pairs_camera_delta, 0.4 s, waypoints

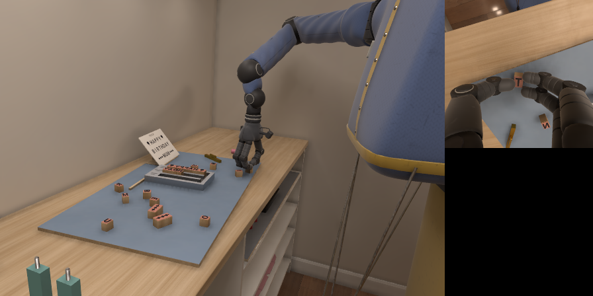R 103 72 1289, -5 96 27, -64 17 -74, 11, tips 0 -18 158, 15 15 160, -15 15 160. Base. Camera 455, 5 -96 -28

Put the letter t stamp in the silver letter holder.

position x=-10 y=-36 z=-16 rotation rx=+0.3 ry=-4.8 rz=-1.2 grip=-11 thumb thumb_x=+0 thumb_y=+3 thumb_z=-1 index index_x=+0 index_y=-2 index_z=-1 middle middle_x=+0 middle_y=-3 middle_z=-1 | base forward=+0 left=+0 turn_left=+0.0
